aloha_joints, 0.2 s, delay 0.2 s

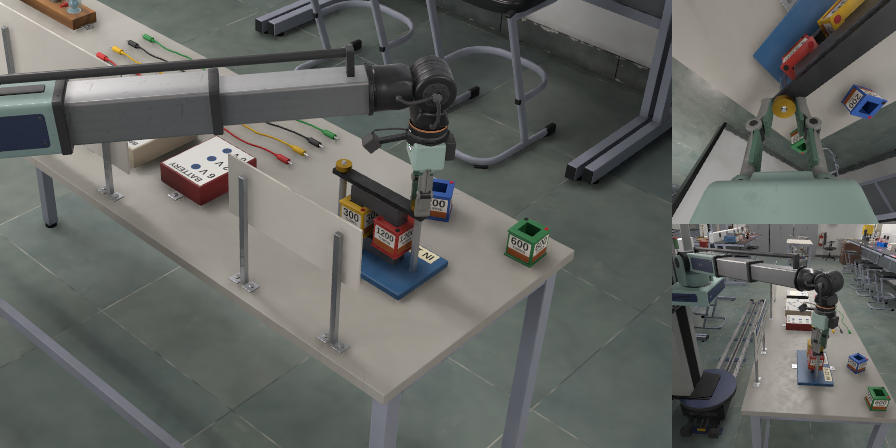R joints 41 94 214 214 0 -94 0, 718 -583 166, 0 0 -100, 65 76 0, 28. Torso joints 690. Base. Camera -550 -1511 1260, 60 53 -59, 68 -73 4
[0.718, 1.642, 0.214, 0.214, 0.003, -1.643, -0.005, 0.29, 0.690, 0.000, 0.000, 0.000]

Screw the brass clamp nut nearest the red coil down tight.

[0.717, 1.642, 0.213, 0.213, 0.002, -1.639, 1.089, 0.00, 0.690, 0.000, 0.000, 0.000]
